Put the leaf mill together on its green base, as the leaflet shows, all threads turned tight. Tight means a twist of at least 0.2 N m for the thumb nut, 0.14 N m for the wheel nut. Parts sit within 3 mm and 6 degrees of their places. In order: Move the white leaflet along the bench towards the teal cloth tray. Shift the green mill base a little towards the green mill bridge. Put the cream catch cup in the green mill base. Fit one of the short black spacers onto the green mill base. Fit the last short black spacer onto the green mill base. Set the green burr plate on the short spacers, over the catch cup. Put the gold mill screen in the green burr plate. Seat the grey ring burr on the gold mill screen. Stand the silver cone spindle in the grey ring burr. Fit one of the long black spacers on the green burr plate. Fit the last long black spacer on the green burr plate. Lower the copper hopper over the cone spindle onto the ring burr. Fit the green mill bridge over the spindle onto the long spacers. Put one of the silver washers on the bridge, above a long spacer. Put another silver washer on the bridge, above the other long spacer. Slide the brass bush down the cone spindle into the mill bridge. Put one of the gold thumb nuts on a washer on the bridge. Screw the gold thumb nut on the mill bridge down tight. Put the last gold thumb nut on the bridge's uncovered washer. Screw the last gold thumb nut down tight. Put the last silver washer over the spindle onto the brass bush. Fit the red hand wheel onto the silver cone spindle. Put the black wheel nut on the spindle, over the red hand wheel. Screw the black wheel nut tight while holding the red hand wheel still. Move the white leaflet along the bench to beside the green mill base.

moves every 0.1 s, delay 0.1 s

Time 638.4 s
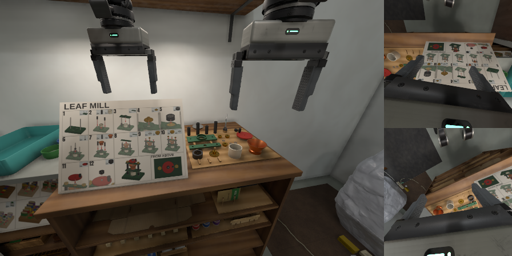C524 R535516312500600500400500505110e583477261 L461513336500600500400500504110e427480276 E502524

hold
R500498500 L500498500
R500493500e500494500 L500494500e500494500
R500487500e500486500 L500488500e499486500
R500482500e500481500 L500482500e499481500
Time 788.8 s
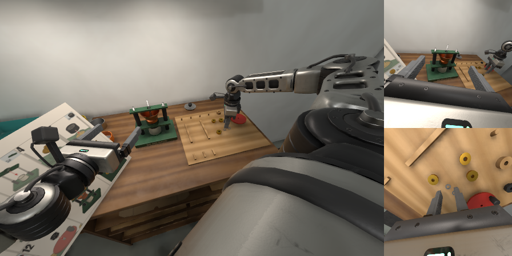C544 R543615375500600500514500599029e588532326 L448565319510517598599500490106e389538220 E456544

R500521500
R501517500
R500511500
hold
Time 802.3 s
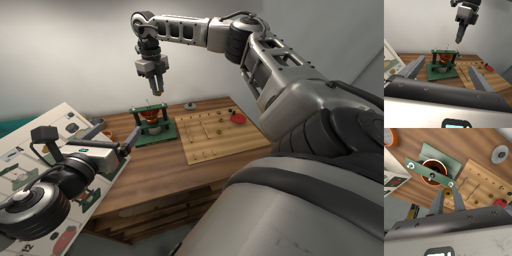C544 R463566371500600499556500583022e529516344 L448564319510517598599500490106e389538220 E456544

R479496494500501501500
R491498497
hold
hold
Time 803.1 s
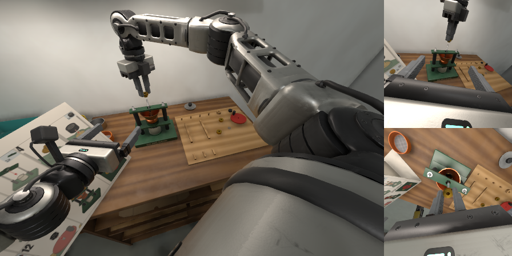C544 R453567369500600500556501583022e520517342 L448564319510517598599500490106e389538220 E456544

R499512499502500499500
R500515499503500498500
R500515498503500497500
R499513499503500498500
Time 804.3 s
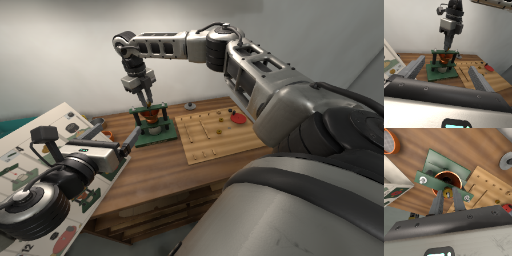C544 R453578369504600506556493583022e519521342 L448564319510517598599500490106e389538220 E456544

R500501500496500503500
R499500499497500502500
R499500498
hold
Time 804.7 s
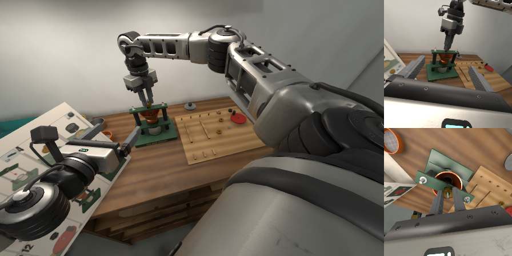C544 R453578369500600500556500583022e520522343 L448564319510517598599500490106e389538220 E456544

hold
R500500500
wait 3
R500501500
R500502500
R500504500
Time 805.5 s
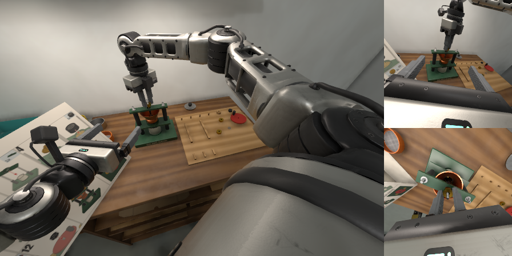C544 R453579369500600500556500583022e520522343 L448564319510517598599500490106e389538220 E456544

R500505500
R500506500
R500506500
R500507500
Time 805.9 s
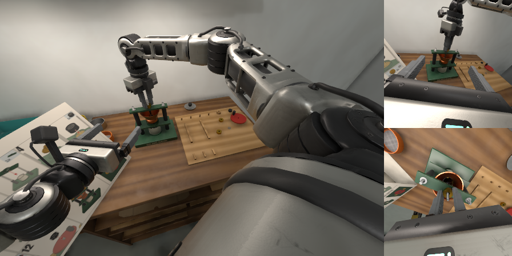C544 R453580369500600500556500583022e520523343 L448564319510517598599500490106e389538220 E456544

R500508500
hold
hold
R500504500
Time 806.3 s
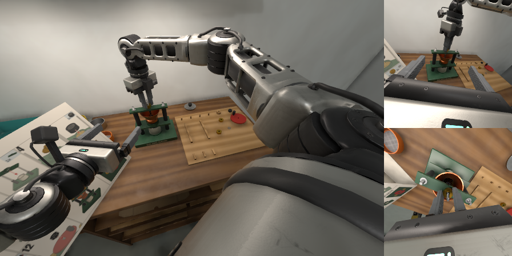C544 R453580369500600501556500583022e520523343 L448564319510517598599500490106e389538220 E456544

R501502499
R500499500
R500498500
R500498500
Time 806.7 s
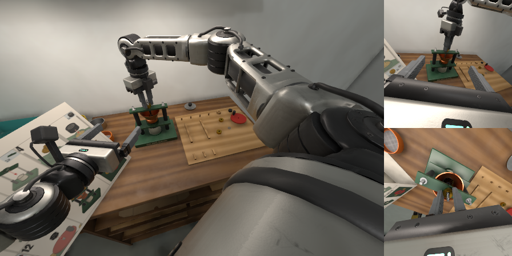C544 R453580369500600500556500583022e520523343 L448564319510517598599500490106e389538220 E456544

R500499500
R500502500
R499506500
R500506500
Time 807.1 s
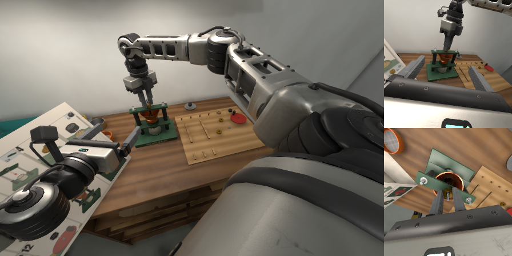C544 R453580369500600500556500583022e520523343 L448564319510517598599500490106e389538220 E456544

R500504500
hold
hold
R500502500
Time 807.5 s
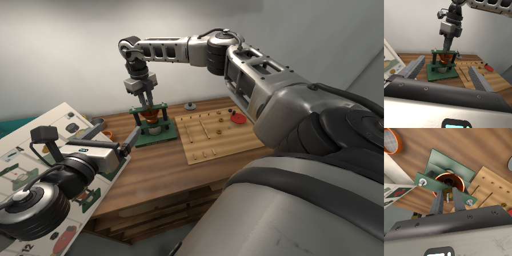C544 R453581369500600500556500583022e520523343 L448564319510517598599500490106e389538220 E456544

hold
R500502500500500500511
hold
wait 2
R501498499
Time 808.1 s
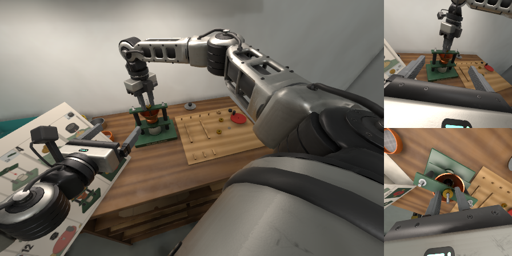C544 R453582369500600500556500583033e520524343 L448564319510517598599499490106e389538220 E456544

R506495496
R512491492
R520487487e526488503
R526484484e531488503
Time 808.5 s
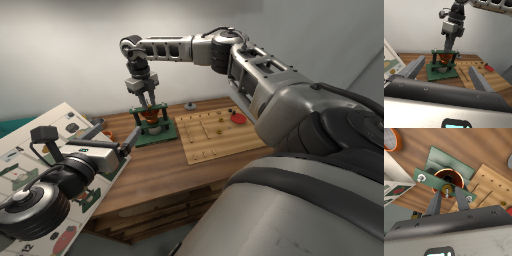C544 R455580367500600500556500583033e524522344 L448564319510517598599499490106e389538220 E456544

R531488485
R534496489499499499506
R538506495499497499500
R541514500500497500500
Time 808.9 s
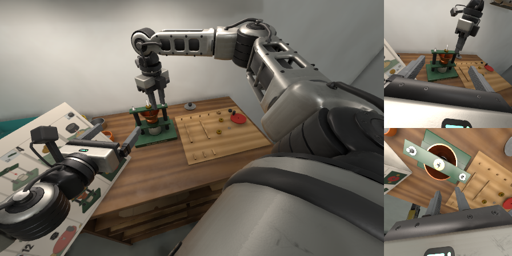C544 R468575361500600500556500583039e539519345 L448564319510517598599500490106e389538220 E456544

R544522504500497500500
R545526506499496499500
R545527506499496500500
R546527506500496500500
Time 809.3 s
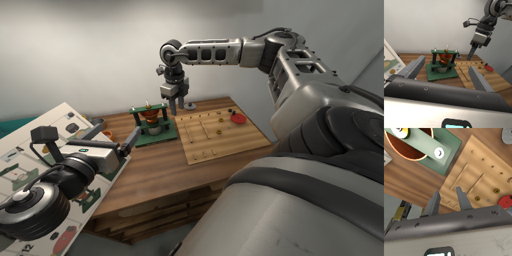C544 R490585362500600500550500586039e561526342 L448564319510517598599499490106e389538220 E456544

R546527506500496500500
R545527507500496500500
R545527507500497499500
R545527506500497499500
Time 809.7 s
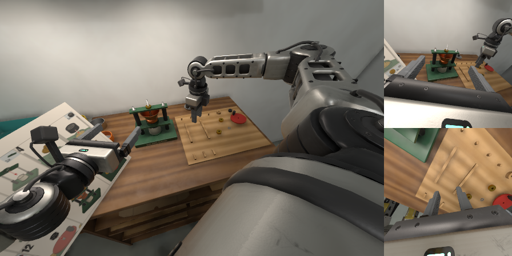C544 R507596365500600500546500589039e573529337 L448564319510517598599500490106e389538220 E456544

R545527506500496500500
R544526507500496500500
R536521506500497500500
R526515504500498500500
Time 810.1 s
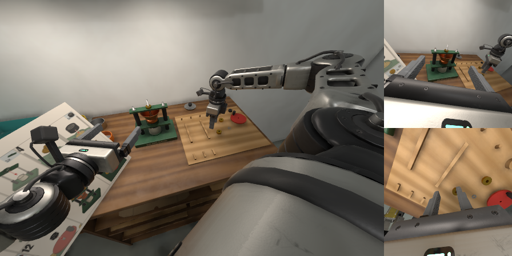C544 R529609368500600500540500592039e586532328 L448564319510517598599500490106e389538220 E456544

R513508501
R504502500
hold
hold
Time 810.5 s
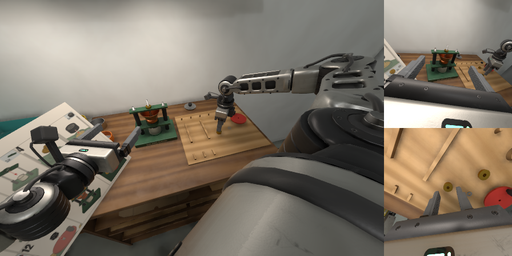C544 R534612369500600500539500592039e587532327 L448564319510517598599500490106e389538220 E456544

R500506500
R500512500
R500517500
R499520500
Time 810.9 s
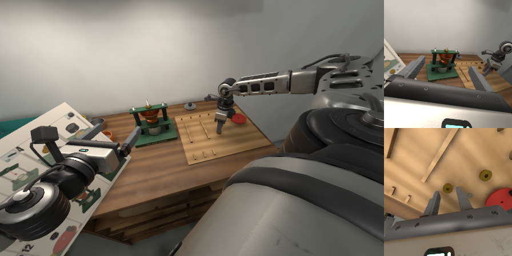C544 R534615369500600500539500592039e587532327 L448564319510517598599500490106e389538220 E456544

R499516500
R500510500
R500504500
hold
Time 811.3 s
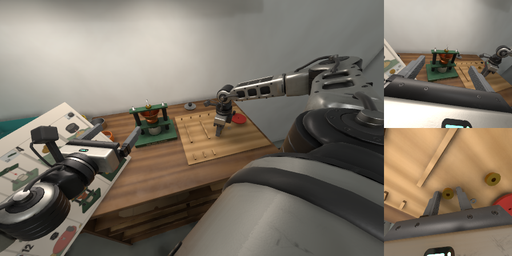C544 R534621369500600500539500592039e584533329 L448564319510517598599500490106e389538220 E456544

hold
R500500500500500500460
hold
hold
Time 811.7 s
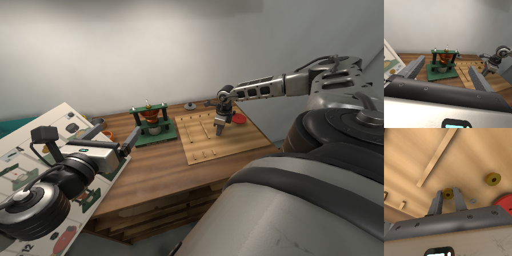C544 R534621369500600500539500592026e584533329 L448564319510517598599500490106e389538220 E456544

hold
R500495500
R499487500
R492479501500496500500
R482475501500491500500
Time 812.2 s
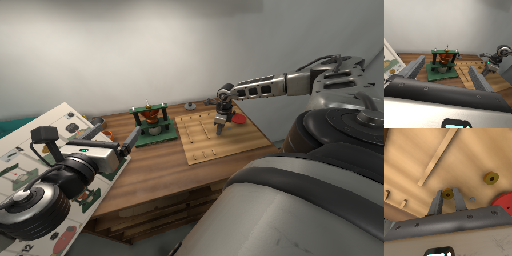C544 R534619369500600500539500592025e585533328 L448564319510517598599500490106e389538220 E456544

R473474502500487500500
R466474502500485500500e483495514
R464475502500484500500e479494516
R464476503500483500500e478494515
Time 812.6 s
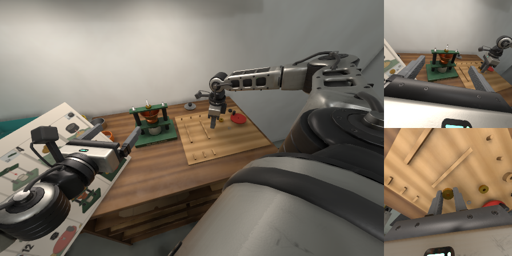C544 R521607370500600500519500598025e578531333 L448565319510517598599500490106e389538220 E456544

R464476503500483500500e475494513
R463475502500483500500e474492513
R464475502500483500500e474491512
R464475503500483500500
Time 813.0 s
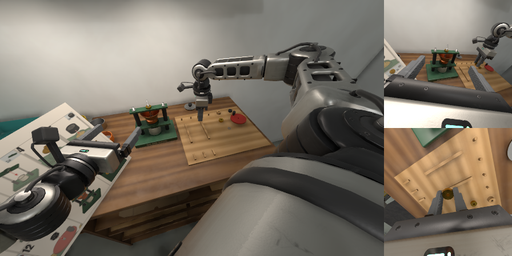C544 R507597370500600500496500600025e570529338 L448565319510517598599500490106e389538220 E456544

R463475503500483500500
R464476502500483500500
R464476502500483500500
R464475503500483500500
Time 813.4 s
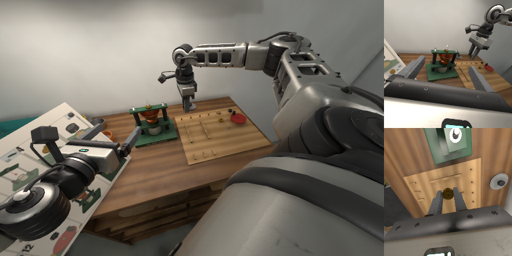C544 R489585372501600500467500594025e553524344 L448565319510517598599500490106e389538220 E456544

R463475502500483501500
R464476502501483501500
R468479502501485500500
R476484502500489500500
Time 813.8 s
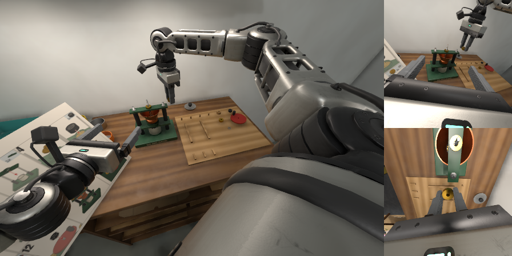C544 R475575373500600500446500584025e542521345 L448565319510517598599500490106e389538220 E456544

R485490501500493500500
hold
R499499500
hold
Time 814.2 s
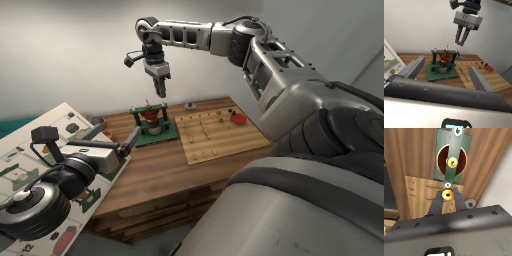C544 R468570373500600500436500577025e534519344 L448565319510517598599500490106e389538220 E456544

hold
R501509500
R501517500
R500518500
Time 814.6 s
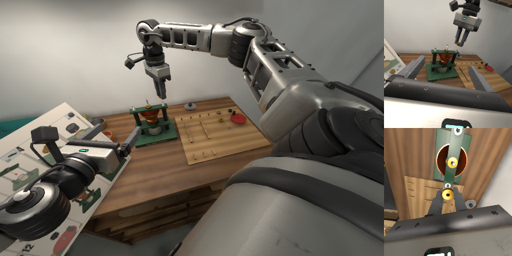C544 R468573373500600500437500577025e534519345 L448565319510517598599500490106e389538220 E456544

R500513500
R500508500
R500505500
hold
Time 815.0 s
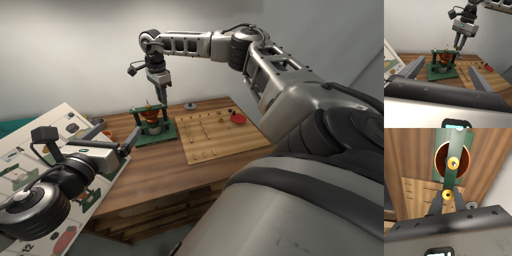C544 R468578373500600500437500577025e534522345 L448565319510517598599500490106e389538220 E456544

hold
hold
R500502500
R500504500
R500505500
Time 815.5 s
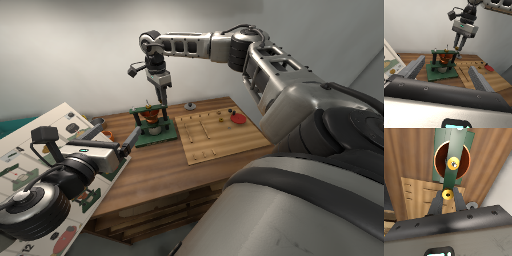C544 R468579373500600500437500577025e534522345 L448565319510517598599500490106e389538220 E456544

R500505500
hold
R500502501500503500500
R500502501500521500500e499498500
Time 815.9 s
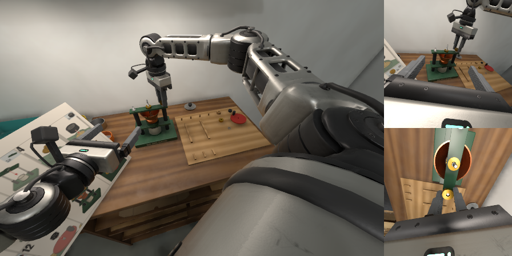C544 R468580373500600500437500577025e534523345 L448565319510517598599500490106e389538220 E456544

R500502501500541500500
R500503501500550500500
R500503501500551500500
R500503501500551500500e501496499
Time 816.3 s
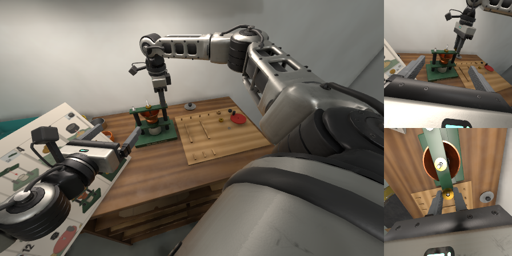C544 R468580373500600500482500598025e534522345 L448565319510517598599500490106e389538220 E456544

R500503501500551500500
R500503500500551500500
R500503500500551500500
R500503500500552500500
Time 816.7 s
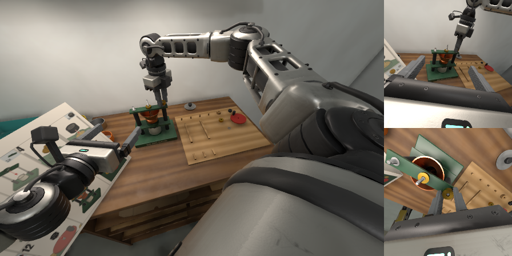C544 R468580373500600500556500583025e534521345 L448564319510517598599500490106e389538220 E456544

R500503500500552500500
R500503500500551500500
R500503500500551500500
R500503500500551500500e498496500
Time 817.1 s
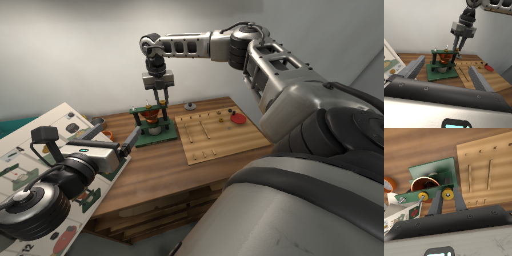C544 R468580373500600500598500520025e534521345 L448564319510517598599500490106e389538220 E456544

R500503500500551500500
R500503500500551500500
R500503500500551500500
R500503500500551500500
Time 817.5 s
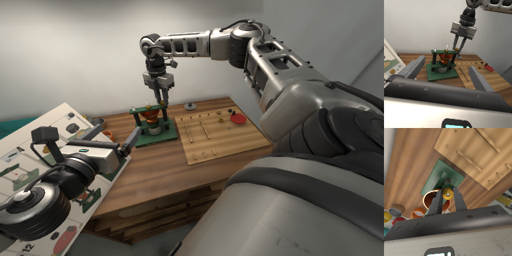C544 R468580373500600500585500447025e534519345 L448565319510517598599500490106e389538220 E456544

R500503500500551500500
R500503500500552500500e500496499
R500503500500548500500
R500503500500530500500
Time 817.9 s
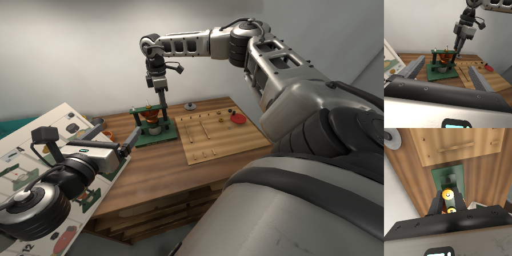C544 R468580373500600500514500401025e533518344 L448565319510517598599500490106e389538220 E456544

hold
hold
hold
R500503500500500500510
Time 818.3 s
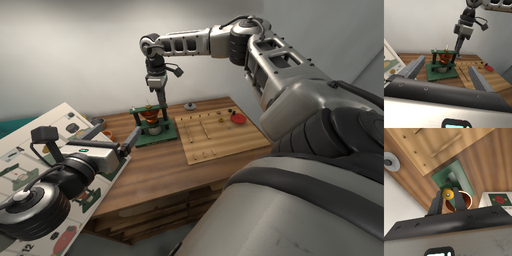C544 R468580373500600500497500400025e533518344 L448564319510517598599500490106e389538220 E456544

R500503500500500500508
hold
hold
R500499500500489500500
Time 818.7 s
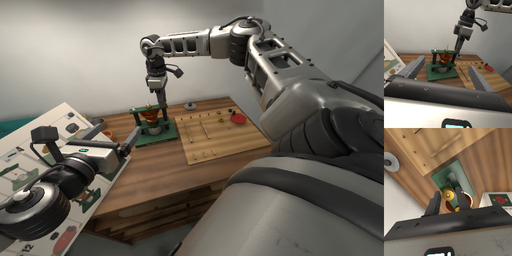C544 R468581373500600500497500400035e534518344 L448564319510517598599500490106e389538220 E456544

R500499501500468500500
R500500501500453500500
R500500500500449500500
R500500500500449500500
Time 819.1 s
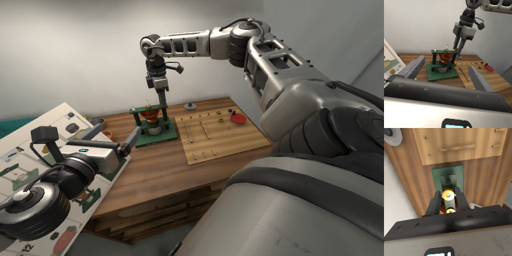C544 R468581373500600500547500412033e534519344 L448564319510517598599500490106e389538220 E456544

R500501500500448500500
R500500500500448500500
R500500500500449500500e500500500
R500500500500449500500
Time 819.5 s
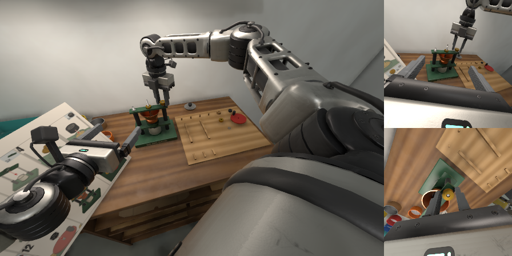C544 R468581373500600500596500471033e534520345 L448565319510517598599500490106e389538220 E456544

R500500500500448500500
R500500500500448500500
R500500500500449500500
R500500500500449500500
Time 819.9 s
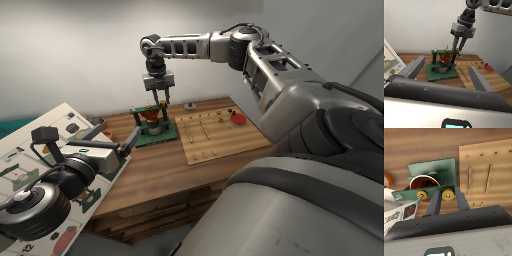C544 R468581373500600500588500547033e534521345 L448565319510517598599500490106e389538220 E456544

R500500500500448500500e500500500
R500500500500448500500
R500499500500449500500
R500500500500449500500
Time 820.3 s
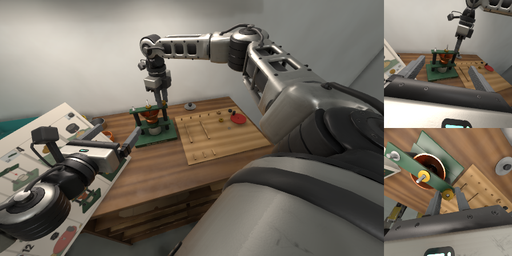C544 R468581373500600500529500596033e534522345 L448565319510517598599500490106e389538220 E456544

R500500500500448500500
R500500500500448500500
R500500500500449500500e500499500
R500500500500449500500
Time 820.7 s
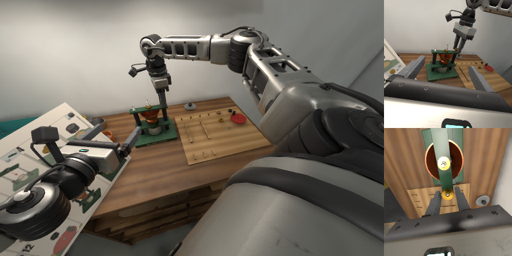C544 R468581373500600500453500588033e534523345 L448565319510517598599500490106e389538220 E456544

R499500500500448500500
R500500500500448500500
R500500500500449500500
R500500500500449500500
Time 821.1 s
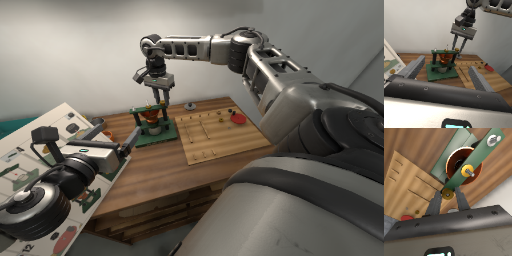C544 R468581373500600500402500520033e535524345 L448565319510517598599500490106e389538220 E456544

R500500500500449500500
R500500500500449500500e499498500
R500500500500448499500
R500499500500460500500
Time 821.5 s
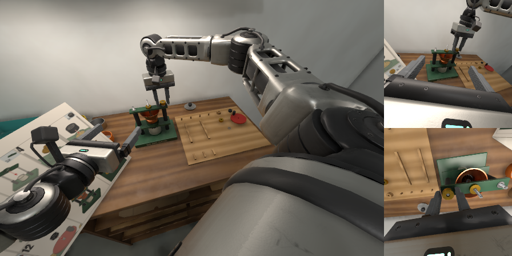C544 R468580373500600500411500454033e535523345 L448565319510517598599500490106e389538220 E456544

R500500500500481500500
hold
hold
R500500500500500500466
hold
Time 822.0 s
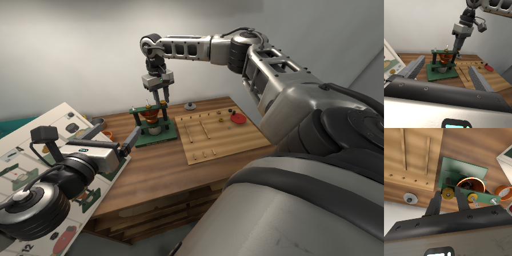C544 R468580373500600500427500431033e534523345 L448564319510517598599500490106e389538220 E456544

hold
hold
hold
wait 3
R500500500500522500500
